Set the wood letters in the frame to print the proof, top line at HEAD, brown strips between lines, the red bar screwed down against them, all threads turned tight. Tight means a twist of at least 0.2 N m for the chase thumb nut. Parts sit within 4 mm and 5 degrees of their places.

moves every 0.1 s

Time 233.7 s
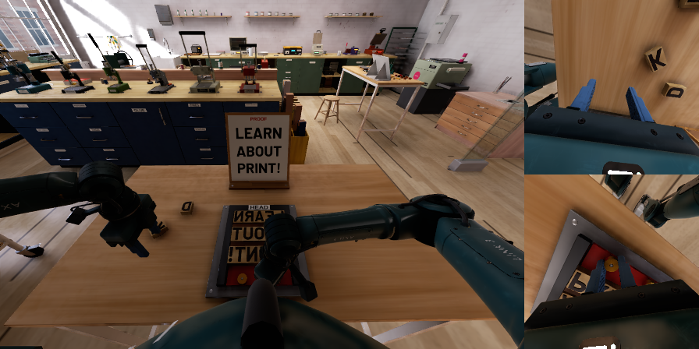C540 R510624292500600501425500434023e585568298 L427606306500600500498500600055e372534259 E500540

R501501500500559500500e501515492
R501501500500558500500
R501501499500558500500
R500501499500559500500
R500501499500559500500
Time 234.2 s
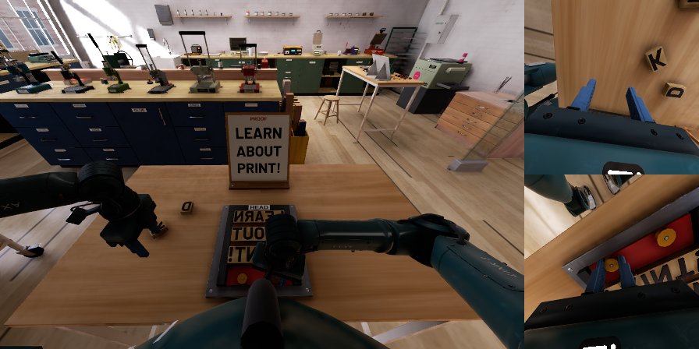C540 R510624292500600501408499539023e585578293 L427606306500600500498500600055e372534259 E500540

R500501499500558500500
R500501499500557500500
R500501499500550500500
R500501499500540500500
R500501499500523500500
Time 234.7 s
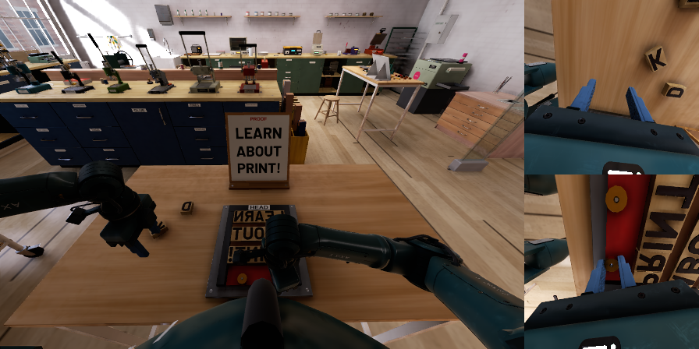C540 R510624292500600502474498597023e583587286 L427606306500600500498500600055e372534259 E500540

hold
hold
R500501500500500500510
R500501500500500500507
hold
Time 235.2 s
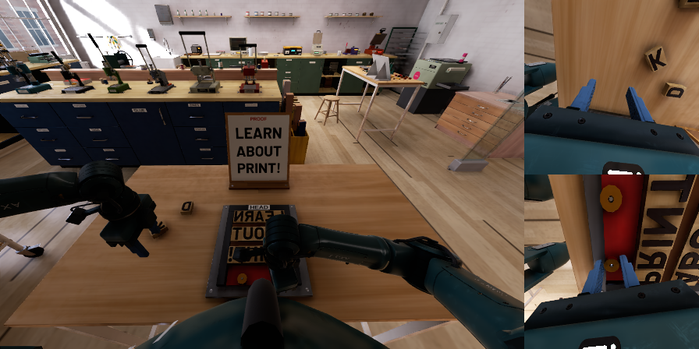C540 R510625292500600501477499597030e583588285 L427606306500600500498500600055e372534259 E500540

hold
R499499500500497500500
R500499500500487500500
R500500500500474500500
R500500500500459500500
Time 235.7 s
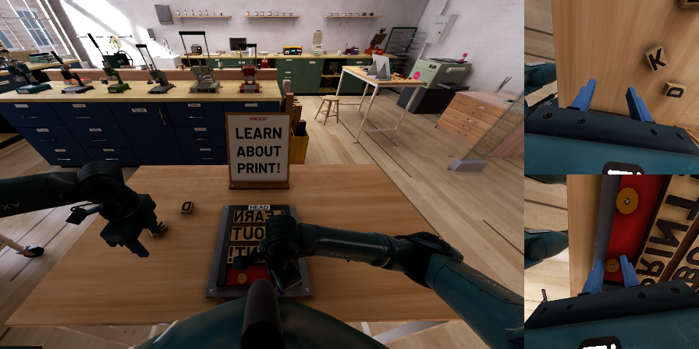C540 R510624292500600501450499586030e584586287 L427606306500600500498500600055e372534259 E500540

R500500500500447500500e504479515
R500500500500443500500
R500500500500442500500
R500500500499442500500
R500500500500442500500
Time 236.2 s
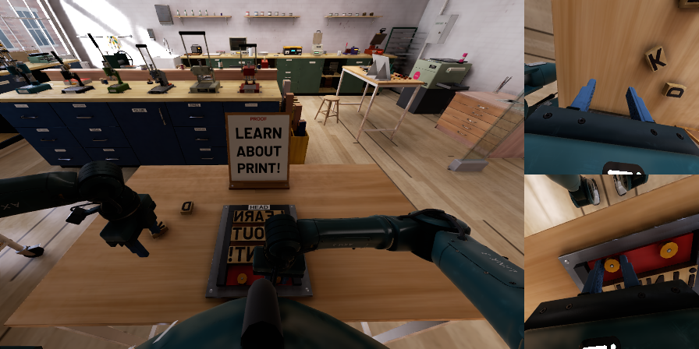C540 R510624292500600501400500506030e585575294 L427606306500600500498500600055e372534259 E500540

R500500500500441500500
R500500500500441500500
R500500500500442500500
R500499500500442500500
R500499500500441500500
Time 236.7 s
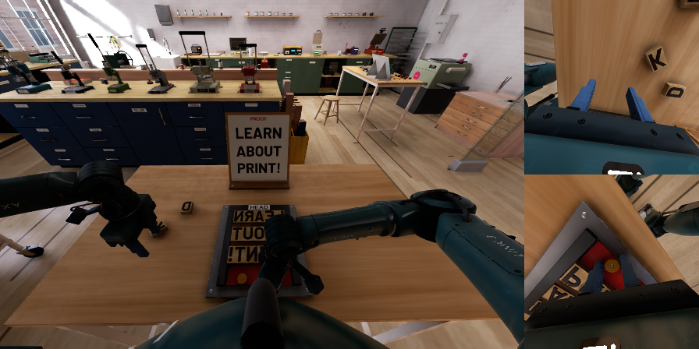C540 R510624292500600501461501408030e585566299 L427606306500600500498500600055e372534259 E500540

R500500500500443500500
R500500500500454500500
R500500500500467500487e498487505
R500500500500482500500
hold
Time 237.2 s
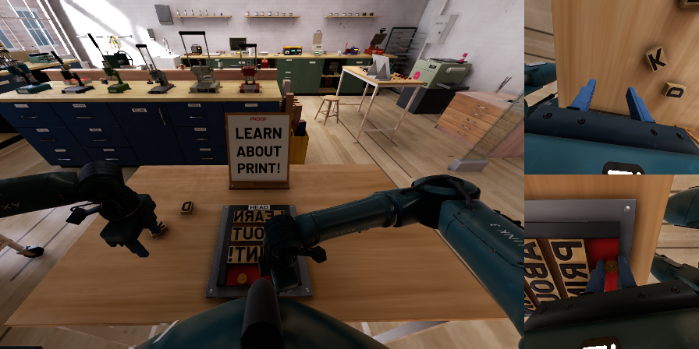C540 R510625292500600502524502403023e584559302 L427606306500600500498500600055e372534259 E500540

hold
R500500500499503500500
R500500500499519500492
R500500500500536500500
R499500500500548500500
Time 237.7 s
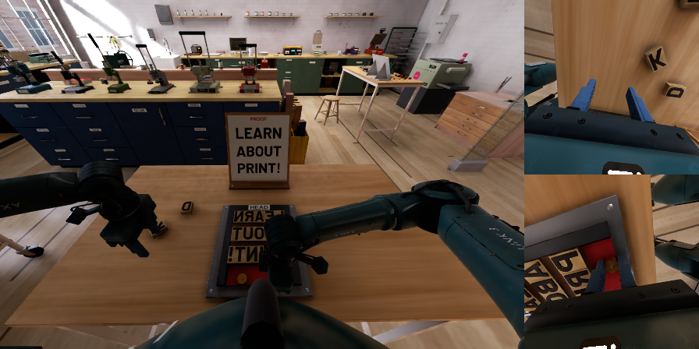C540 R510624292500600501487501401023e584561301 L427606306500600500498500600055e372534259 E500540

R499500500500555500500
R499500500500558500500
R500500501500559500500
R500500501500559500500
R500500500500560500490
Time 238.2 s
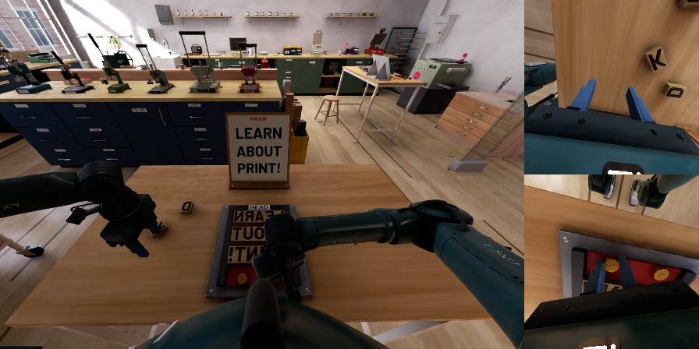C540 R510624292500600501406500466025e585571296 L427606306500600500498500600055e372534259 E500540

R500500500500560500490
R500500500500559500500
R500500500500553500500
R500501500500544500500
R500501500500526500500
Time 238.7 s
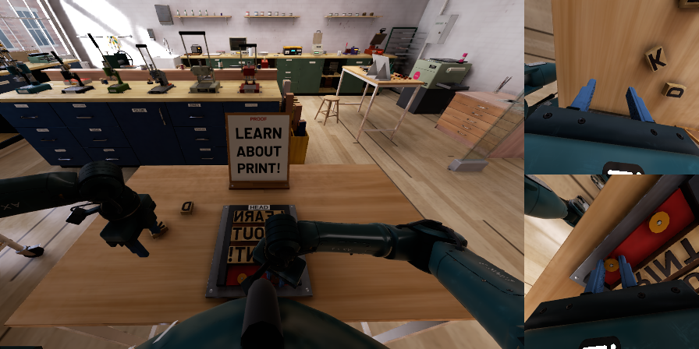C540 R510624292500600501418499557024e585580291 L427606306500600500498500600055e372534259 E500540

hold
hold
R500501499500509500500
R500501499500517500500
R500500500500517500500e500503498
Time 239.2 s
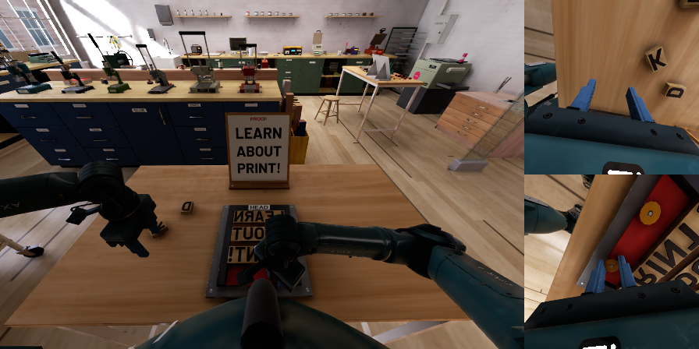C540 R510624292500600501430499571023e584582289 L427606306500600500498500600055e372534259 E500540

R500500500500514500500
R501500500500509500500
hold
hold
R500500500500501500510
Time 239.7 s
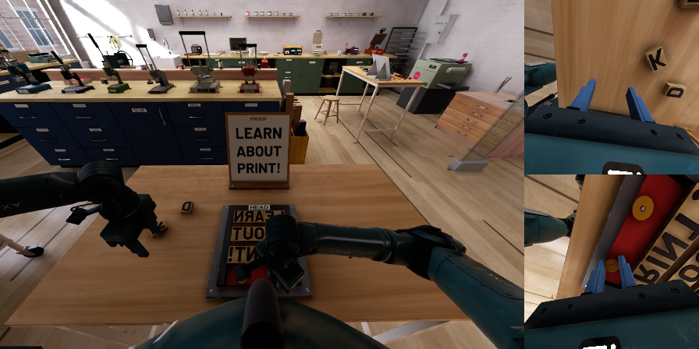C540 R510624292500600501437499578023e585583289 L427606306500600500498500600055e372534259 E500540

R500500500500501500506
hold
R500500500
R500499500
R500495500
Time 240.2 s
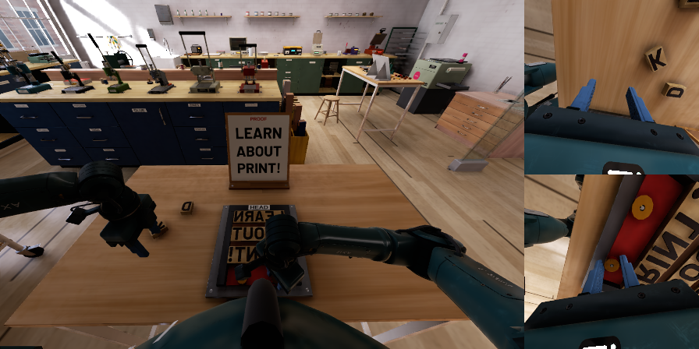C540 R510624292500600501438499578029e584583289 L427606306500600500498500600055e372534259 E500540

R501488500
R506479502e505482511
R513472504e513472513
R527473508e528465507
R541478511499500500500e542467495
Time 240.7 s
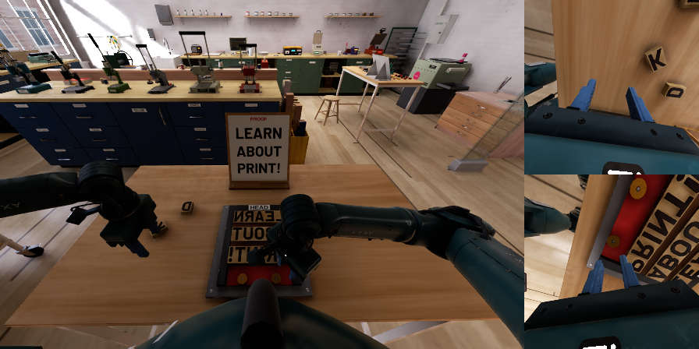C540 R519612294500600502438498578029e591572293 L427606306500600500498500600055e372534259 E500540

R550485513
R554491514
R555496514
R555498514
R555498515
